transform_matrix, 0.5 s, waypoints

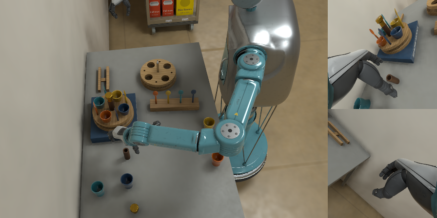R 673 -255 137, -1 0 -100, 95 32 -1, 44, tips 15 17 125, 21 76 126, 5 76 125. L 514 474 98, 0 -1 -100, -89 45 0, 94, tips 15 8 124, 21 -101 126, 4 -102 125. Base. Camera 273 1056 1170, 9 -58 -81, -99 -12 -2
right matrix: -0.316 0.949 -0.006 0.673 0.949 0.316 -0.002 -0.255 0.000 -0.006 -1.000 0.137; gripper: 0.044; thumb: 0.015 0.017 0.125; index: 0.021 0.076 0.126; middle: 0.005 0.076 0.125
left matrix: -0.453 -0.892 -0.001 0.514 -0.892 0.453 -0.005 0.474 0.005 -0.002 -1.000 0.098; gripper: 0.094; thumb: 0.015 0.008 0.124; index: 0.021 -0.101 0.126; middle: 0.004 -0.102 0.125
base: 0.000 0.000 0.000

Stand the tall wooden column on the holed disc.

right matrix: -0.316 0.949 -0.006 0.673 0.949 0.316 -0.001 -0.255 0.000 -0.006 -1.000 0.137; gripper: 0.045; middle: 0.005 0.076 0.126
left matrix: -0.442 -0.897 0.005 0.518 -0.897 0.442 0.003 0.482 -0.005 -0.003 -1.000 0.084; thumb: 0.016 0.007 0.125; middle: 0.005 -0.102 0.125
